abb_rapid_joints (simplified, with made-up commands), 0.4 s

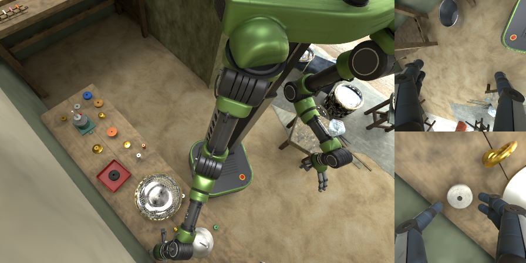R joints 33 16 58 -41 -59 -101, 462 -541 50, 0 0 -100, 7 100 0, 66, tips 0 -42 145, 12 41 147, -12 41 147. L joints 6 -26 120 0 -109 0, 329 245 158, 43 4 -90, -90 -9 -43, 126, tips 0 75 145, 12 -74 147, -12 -74 147. Torso joints 813. Base. Camera 389 -473 1226, -37 18 -91, 25 96 9
T_ROB_R: MoveAbsJ [32.7,16.2,57.6,-41.1,-59.4,-101.4], v10, fine, tool0;
T_ROB_R: g_MoveTo 66.3;
T_ROB_R: Set_thumb [0.0,-42.4,145.3];
T_ROB_R: Set_index [11.5,41.0,146.8];
T_ROB_R: Set_middle [-11.5,41.1,146.6];
T_ROB_L: MoveAbsJ [5.9,-25.7,120.2,0.0,-108.8,-0.3], v10, fine, tool0;
T_ROB_L: g_MoveTo 126.1;
T_ROB_L: Set_thumb [0.0,75.2,145.4];
T_ROB_L: Set_index [11.5,-74.1,146.5];
T_ROB_L: Set_middle [-11.5,-74.1,146.5];
Set_torso [812.9];
Set_base [0.0,0.0,0.0];

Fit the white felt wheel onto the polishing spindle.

T_ROB_R: MoveAbsJ [32.9,18.4,48.9,-44.1,-54.3,-96.0], v100, fine, tool0;
T_ROB_R: g_MoveTo 67.1;
T_ROB_R: Set_thumb [0.0,-43.0,145.3];
T_ROB_R: Set_index [11.5,41.3,146.8];
T_ROB_R: Set_middle [-11.5,41.2,146.6];
